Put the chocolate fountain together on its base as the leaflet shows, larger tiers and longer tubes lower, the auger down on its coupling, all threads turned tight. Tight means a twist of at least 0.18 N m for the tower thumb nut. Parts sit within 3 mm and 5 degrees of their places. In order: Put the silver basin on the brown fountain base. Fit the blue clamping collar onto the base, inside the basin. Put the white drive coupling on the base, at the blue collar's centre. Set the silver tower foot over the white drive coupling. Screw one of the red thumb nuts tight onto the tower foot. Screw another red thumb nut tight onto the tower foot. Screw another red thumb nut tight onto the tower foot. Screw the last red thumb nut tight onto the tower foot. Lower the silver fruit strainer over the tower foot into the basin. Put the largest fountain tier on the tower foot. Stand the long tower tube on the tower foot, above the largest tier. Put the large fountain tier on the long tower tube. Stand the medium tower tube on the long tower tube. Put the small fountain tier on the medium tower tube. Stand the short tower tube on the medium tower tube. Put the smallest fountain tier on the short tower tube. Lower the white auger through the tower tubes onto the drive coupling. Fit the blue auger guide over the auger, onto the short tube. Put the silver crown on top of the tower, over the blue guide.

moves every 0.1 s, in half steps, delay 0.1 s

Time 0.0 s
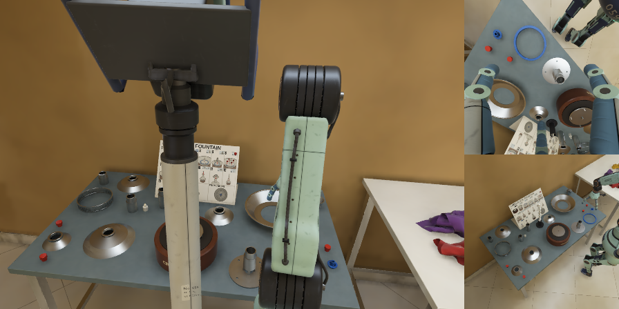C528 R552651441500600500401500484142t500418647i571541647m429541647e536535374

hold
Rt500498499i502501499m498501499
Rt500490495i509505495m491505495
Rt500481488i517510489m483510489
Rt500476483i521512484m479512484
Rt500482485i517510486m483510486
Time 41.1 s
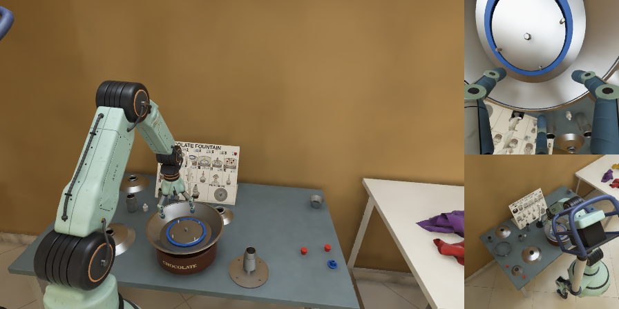C528 R448687483503600503402502521112t500431647i552530647m446531647e434558425

R462494547500510497500t500509500i489494500m510494500
R462500544499510499500t500509500i490494500m510494500
R460502547499512499500t500509500i490494500m510494500
R460504547499512499500t500509500i490494500m510494500
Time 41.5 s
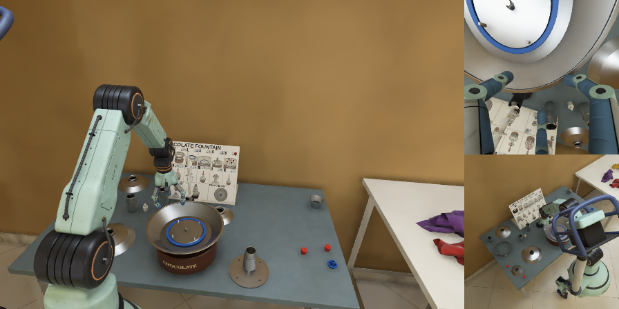C528 R440685493506600502404505528085t500442647i540523647m459524647e429562429

R458506546499510499500t500509500i489494500m510494500
R458512543499510499500t500511500i489494500m511494500
R458516543499508499500t500512500i495498500m510494500
R460520539499502499500t500512500i495497500m505497500
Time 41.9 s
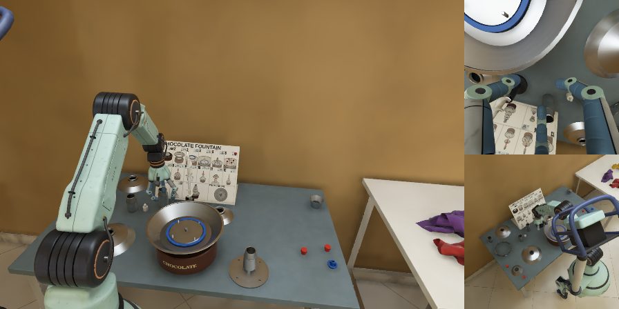C528 R430687504507600499407507537055t500456647i526515647m472516647e424571437

R460524536500496500500t500513500m504498500
R460528536500490503500i499499500m501499500
R458532535500486506500t500504499i494496498m507496498
R461534532500484506500t500505500i499499500m501499500
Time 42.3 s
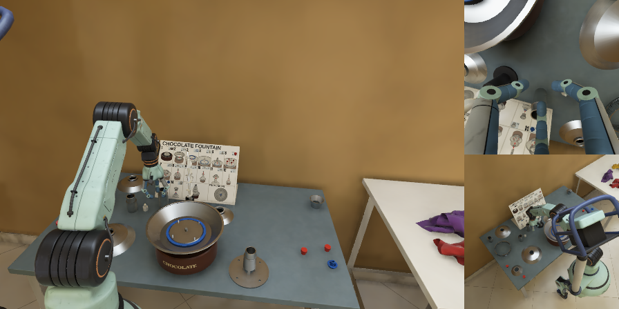C528 R422692511507600498406507534040t500470647i523513647m477514647e420578441

R461534529501484504500t500505498i495497498m505497498
R461534529501486504500t500503500i502501501m498501501
R461536529501486504500
R461536529501484504500
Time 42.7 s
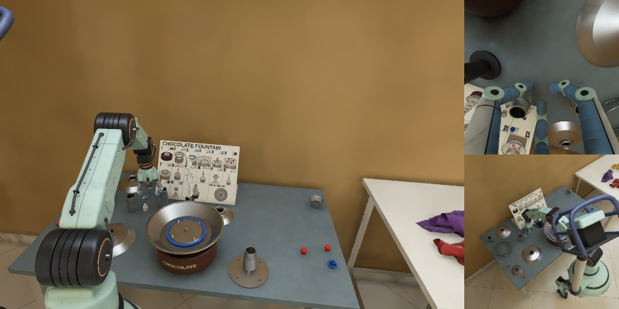C528 R413699518504600499403504523031t500475646i520511646m480511646e417588446

R461536529501486504500
R468532525501488504500
R473526522501490504500
R480518514501492504500
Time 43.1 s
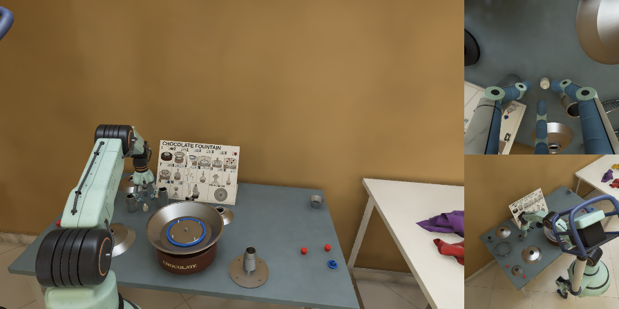C528 R405707523501600499401501513035t500474646i522513647m478513647e413599450

R487512507
hold
R499500501
hold
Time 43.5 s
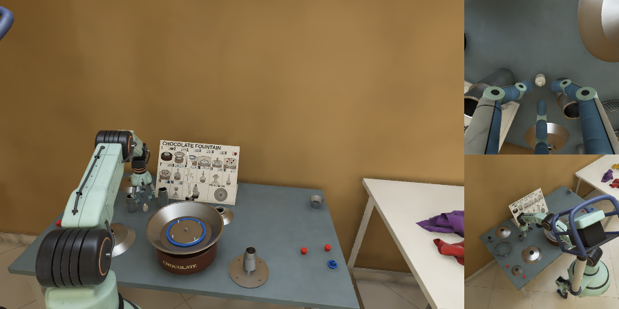C528 R401710525499600499400499509035t500474646i522513647m478513647e412603451

hold
R500508503500498500500
R500518503
R501532504501500499500
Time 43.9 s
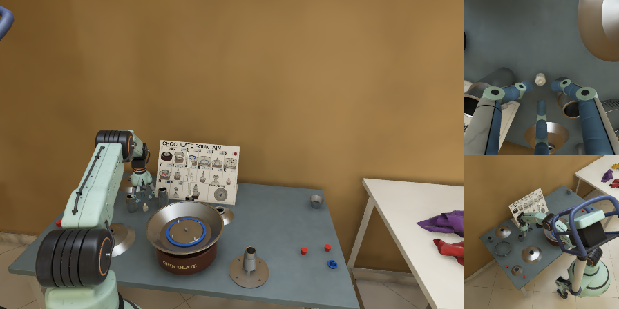C528 R401710526499600500400499509035t500474646i522513647m478513647e412604451

R502544507
R500552506
R500550503t500505500i495498500m505497500
R500538500
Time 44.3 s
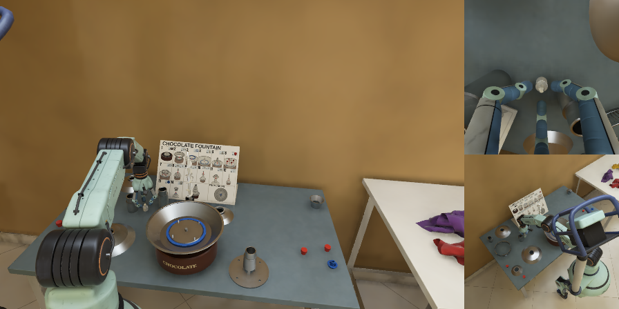C528 R402719527500600500400500509035t500474646i522513647m478513647e412612453

R500522500t500505500i495497500m505497500
R500510500t500505500i495497500m505497500
Rt500505500i495497500m505497500
Rt500505500i495497500m505497500
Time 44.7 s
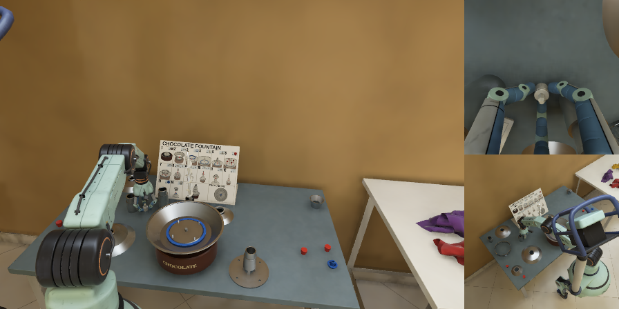C528 R402724527500600500400500509023t500480646i517510647m483510647e412616453

Rt500503499i495497498m505497498
Rt500508496i488493493m512493493
R500502500t500514492i481489487m519489487
Rt500516491i479488486m521488486
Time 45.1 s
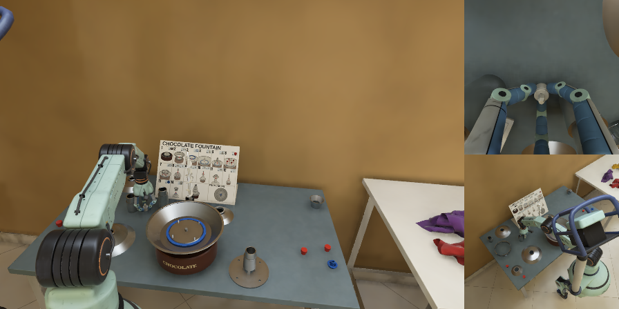C528 R402724527500600500400500509019t500482647i515509647m485508647e412616453

Ri480489488
R500498500m520489488
R500486500
R500470500
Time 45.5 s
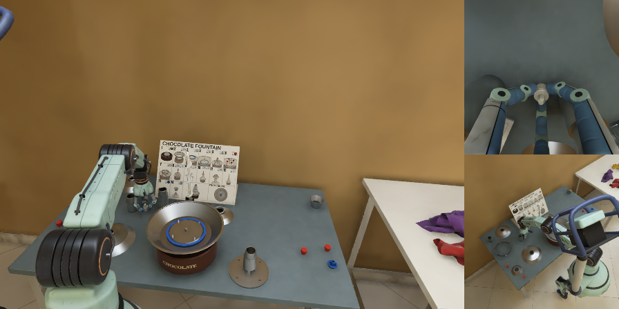C528 R402724527500600500400500509017t500483646i514508646m486508646e412616453

R500444500
R501422499
R506404494
R514400483
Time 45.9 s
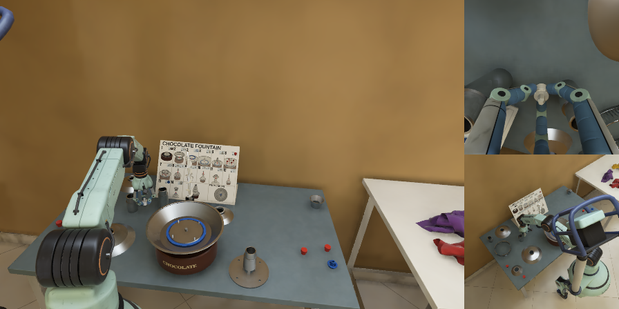C528 R402713527500600501400500509017t500483646i514508646m486508646e412607452

R533410463499502499500
R552428444499506499500
R561444434497508500500
R567450428497508500500
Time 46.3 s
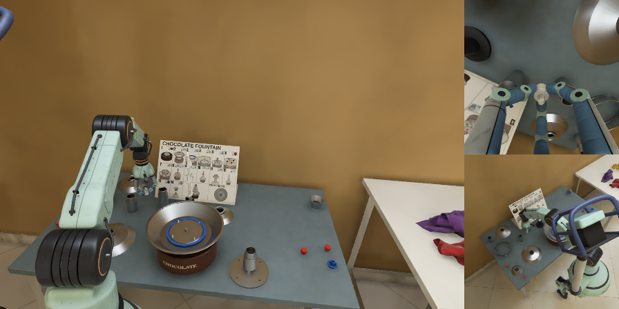C528 R408695520500600501401500511017t500483646i514508646m486508646e416586445

R570456425497506500500
R570460425499506499500
R571466424499508499500
R571474424497508500500
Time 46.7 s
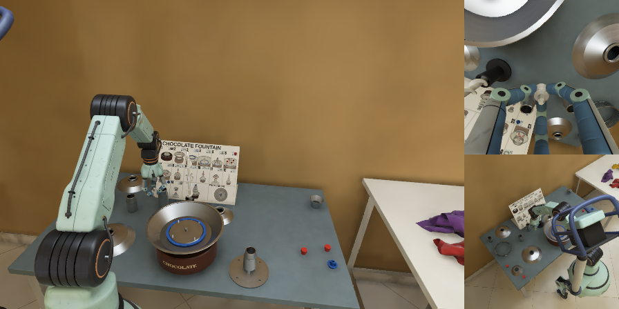C528 R423684504500600501401500516017t500483646i514508646m486508646e423568435

R574484421497508500500
R577492418499506499500
R575500420500506500500
R575506420500508500500
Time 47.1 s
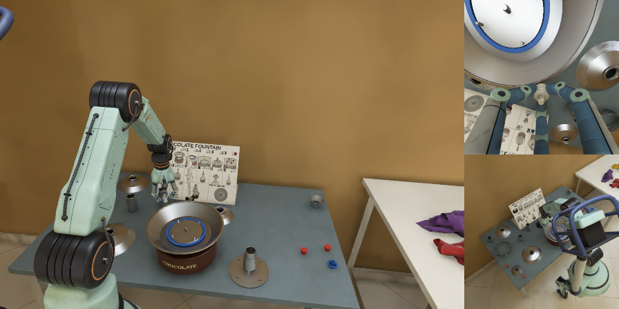C528 R441680485500600501402500522017t500483646i514508646m486508646e432556422

R575510423499508499500
R571514424497506500500
R563524433497506500500
R550532448
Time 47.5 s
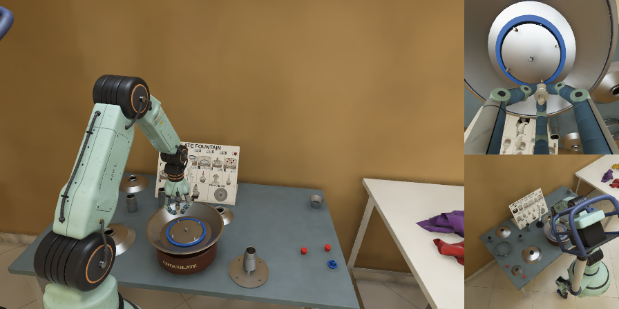C528 R455683470500600500404500527017t500483646i514508646m486508646e437553418

R528534471499502499500
R508528491
R500518500
R500506500
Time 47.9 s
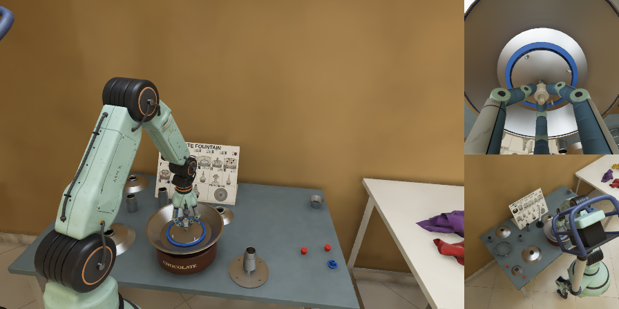C528 R462689463500600500404500529017t500483646i514508646m486508646e442554419

hold
hold
hold
R499504501501498499500
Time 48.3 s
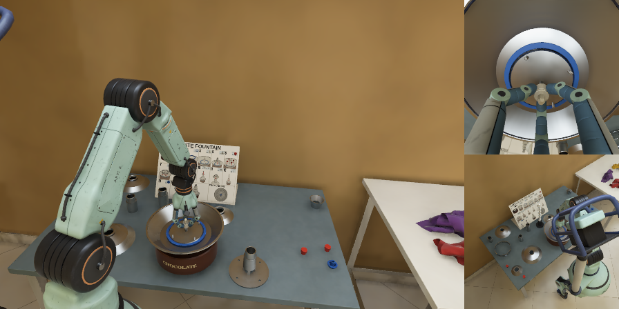C528 R462690463500600500404500529017t500483646i514508646m486508646e442555419

R500508500501496499500
R499510499
R500510500
R500510500
